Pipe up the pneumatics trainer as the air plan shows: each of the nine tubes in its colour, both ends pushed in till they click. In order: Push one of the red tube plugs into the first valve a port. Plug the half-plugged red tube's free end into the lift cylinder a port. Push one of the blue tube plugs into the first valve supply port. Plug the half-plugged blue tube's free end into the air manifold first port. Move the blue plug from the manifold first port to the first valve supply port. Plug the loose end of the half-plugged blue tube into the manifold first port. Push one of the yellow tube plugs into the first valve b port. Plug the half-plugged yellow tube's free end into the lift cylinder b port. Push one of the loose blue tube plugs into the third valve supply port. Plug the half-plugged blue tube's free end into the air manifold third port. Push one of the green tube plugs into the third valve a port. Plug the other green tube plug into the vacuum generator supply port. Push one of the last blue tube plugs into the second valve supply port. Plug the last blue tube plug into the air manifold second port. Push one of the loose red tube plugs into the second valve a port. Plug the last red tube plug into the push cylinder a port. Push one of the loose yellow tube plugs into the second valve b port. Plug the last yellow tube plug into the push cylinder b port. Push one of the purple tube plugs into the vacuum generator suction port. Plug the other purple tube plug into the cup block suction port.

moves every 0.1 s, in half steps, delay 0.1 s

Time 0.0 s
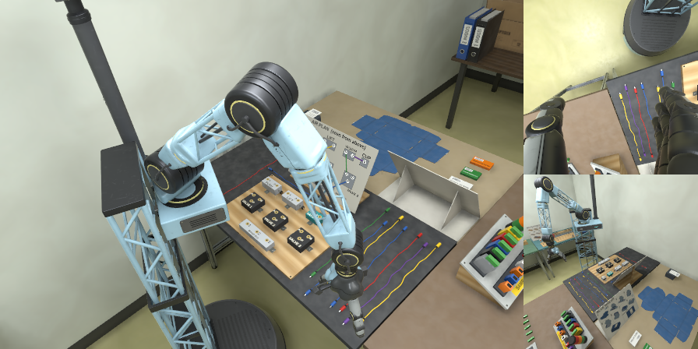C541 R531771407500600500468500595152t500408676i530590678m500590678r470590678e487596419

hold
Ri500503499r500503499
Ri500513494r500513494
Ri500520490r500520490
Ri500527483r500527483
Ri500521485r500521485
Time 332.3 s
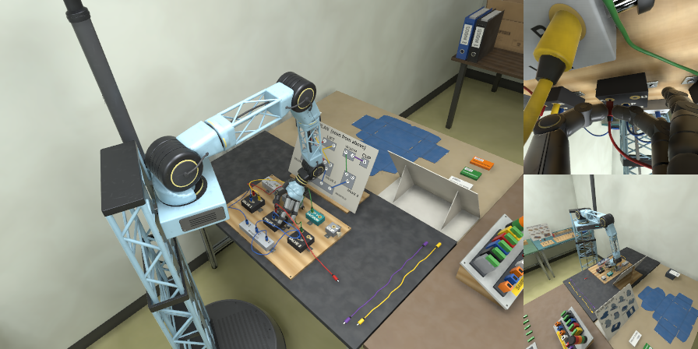C541 R480831568435572478532500405005t500484659i530594677m500512661r470595676e509670555

hold
hold
hold
hold
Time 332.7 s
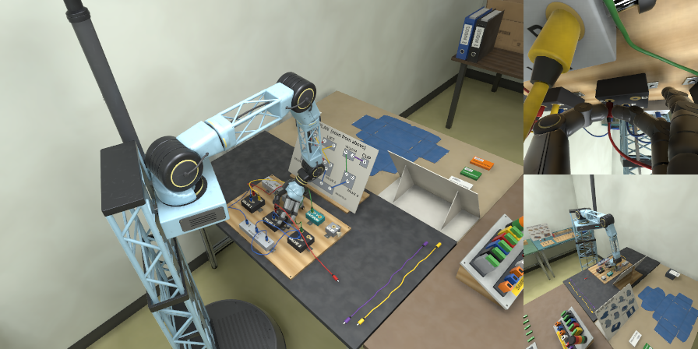C541 R479831568435572478532500405004t500484659i530594677m500511661r470595676e509671555

hold
hold
hold
R500500500
R500498500t500511493i500507496m500484490r500507497
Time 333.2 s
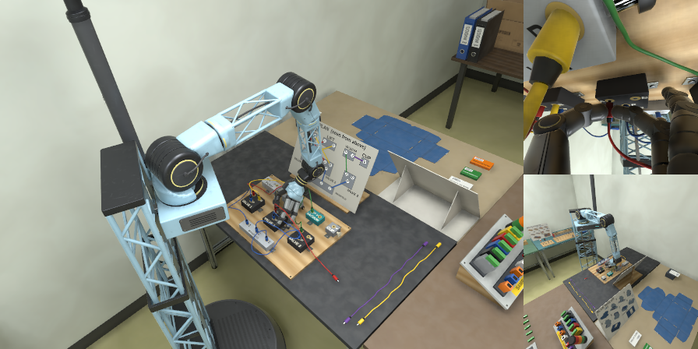C541 R479831567435572478532500405004t500484659i530594677m500511661r470595676e509670555

R500496500t500504497i500517491m500495496r500520489
R500494500t500498499i500522486m500504499r500522487
R498494498t500497499i500519487m500506499r500522484
R494498497500500498500i500515489m500507499
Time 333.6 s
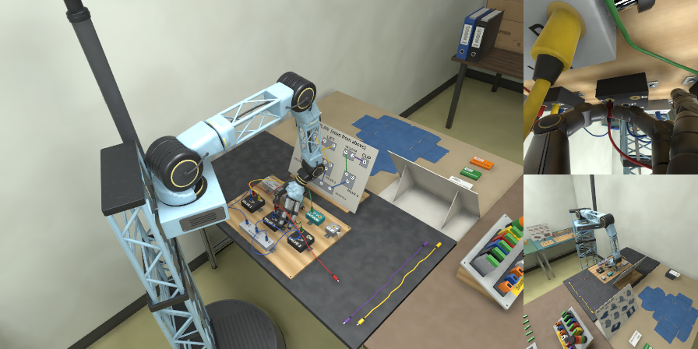C541 R480831568435572478532500405005t500483658i530609669m500512660r470611667e509670555

R493500497i500508494m500504501
R491500496500500498500i500505496
R493500497500500498500m500499501
R494500497i500501499m500499500
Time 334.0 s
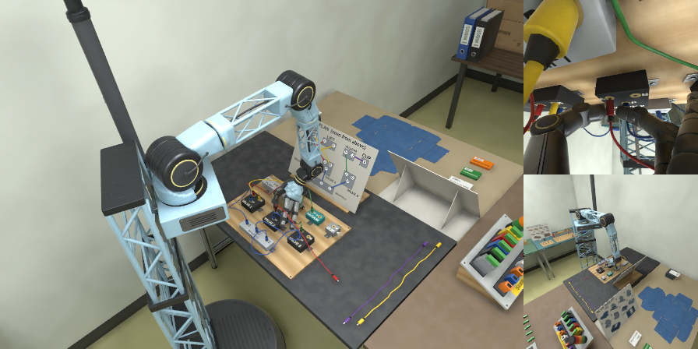C541 R478830567436573478532499405013t500481658i530624657m500518660r470625657e508668555

R498500498500500498500
hold
hold
hold
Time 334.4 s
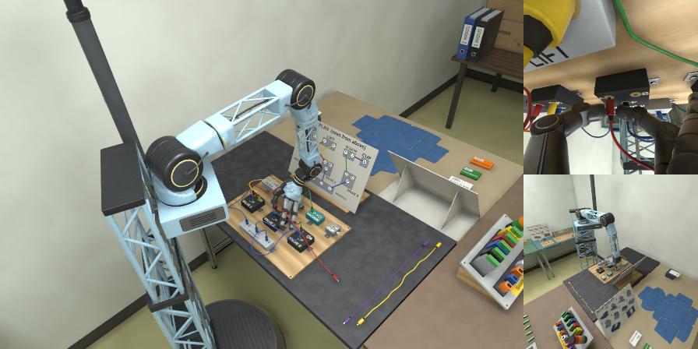C541 R478830567436574478532499405013t500481658i530624657m500517660r470625657e508668555

Rt500503500m500496500
Rt500505500m500495500
Rm500495500
Rt500502498i500499501m500495497r500499501
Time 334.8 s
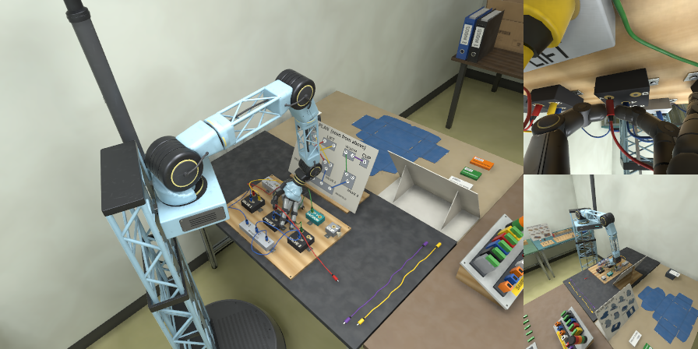C541 R478830567436574478532499405009t500483658i530624657m500515661r470625657e508668555

Rt500507495i500494505m500487492r500496504
Rt500512493i500493506m500480488r500493506
Rt500513493i500492506m500479487r500492506
R500502498i500492506r500492506
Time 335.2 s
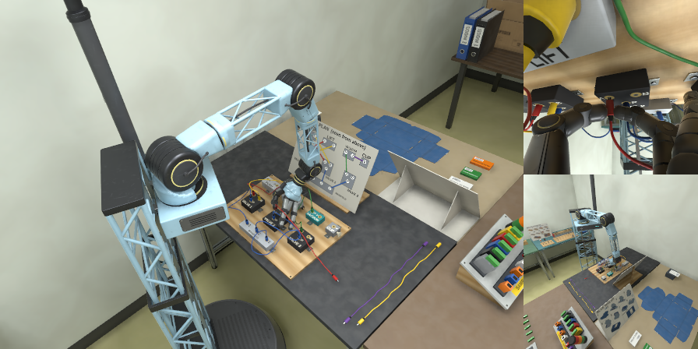C541 R478830567436574478532499405006t500483658i530618663m500513660r470618662e508668555

R500504498i500492506r500492506
R500504498i500492505r500492505
R500508498i500492505r500492505
R500510498i500492505r500492505
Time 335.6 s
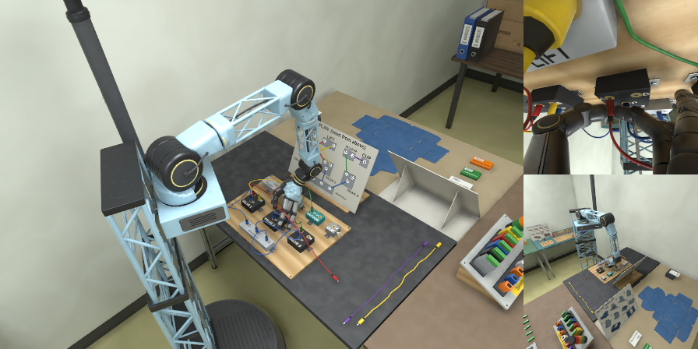C541 R478831567436574478532499405006t500483658i530608670m500513659r470609669e508668555

R500512498t500513493i500492505r500492505
R500514498i500492504r500492505
R500514498r500491504
R501516496i500496502m500480489
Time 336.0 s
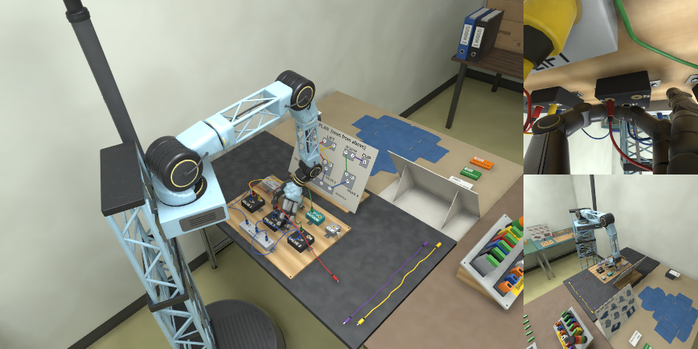C541 R478832567436574478532500405006t500483657i530599674m500513659r470600674e508669555

R501514496i500496501r500496502
hold
hold
R501508496500502500500t500512494i500503499m500483490r500502499
Rt500505497i500512494m500492496r500513493
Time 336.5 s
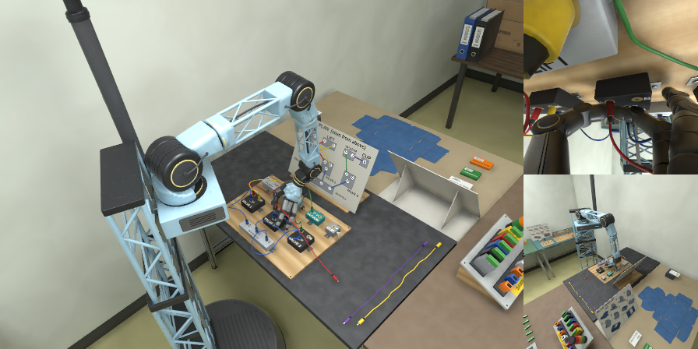C541 R478832567437574478532500405006t500483657i530594676m500513659r470596676e508670556

R501506496t500498500i500522488m500502500r500520488
R500504498t500496501i500521487m500506502r500521487
Rt500496501i500516489m500507502r500517487
R498500498i500511491m500506501r500510491
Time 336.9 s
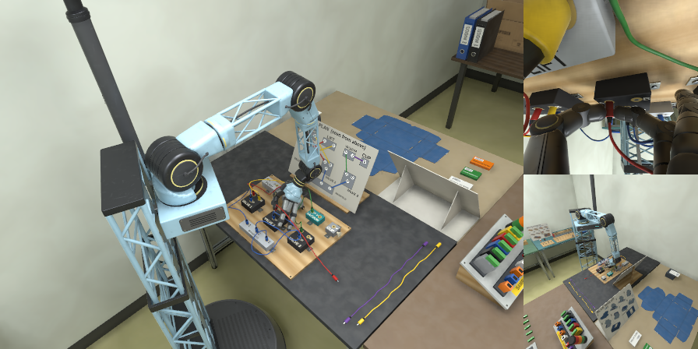C541 R478833567437574479531500405011t500481657i530614666m500515659r470614665e508670555

R500490498m500502500
R502478500502500498500r500503497
R504460501503500494500r500503497
R504442501506500489500t500501500r500503497e501422486
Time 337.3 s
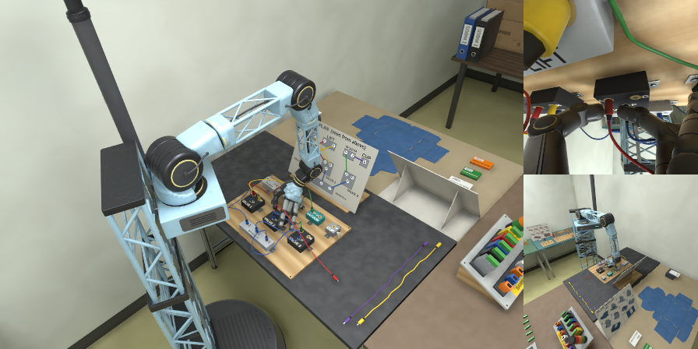C541 R478831567437575479531500405018t500478658i530624657m500520660r470619662e508668555

R506430503512502478500t500501500r500507493e501392474
R508426502519502467500r500507493e491374472
R506434501522502461500r500508493e472374484
R504448503523504458500r500508493e462390495
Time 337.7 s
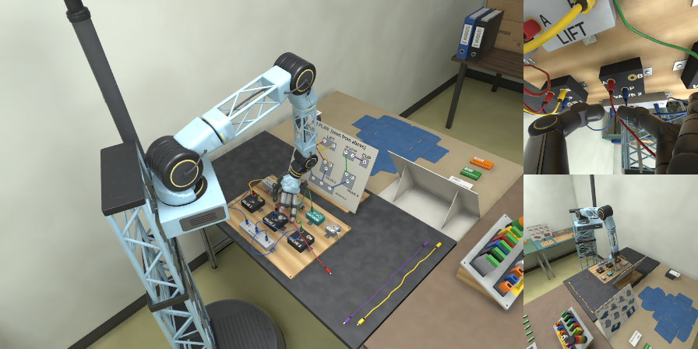C541 R479818567448585486531503405017t500479658i530625657m500520660r470619662e508647551

R504462501523504456500r500505495e469412490
R506468499525504454500r500503497
R506466499523506456500r500500499
R508448502516514458500
